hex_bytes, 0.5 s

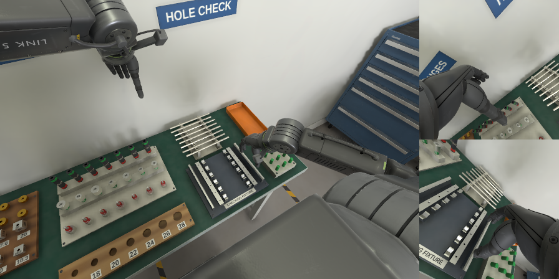R 139 537 349, 5 99 -9, -49 10 86, 66, tips 13 -1 105, 20 76 106, 5 80 105, -8 34 56, -18 33 50. L -188 279 401, 0 100 0, 48 0 -88, 81, tips 13 10 103, 18 -89 104, 3 -90 105, -11 -90 102, -24 -88 86. Base. Head -29 52. Camera 1477, 0 79 62, 100 0 0

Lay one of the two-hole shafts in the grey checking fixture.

91E82388A37D7E9814B4F8008DE80380071D8007FF710801800800800800800800800800800800800800000800800800800800800800800800800800800800800800800800800800800
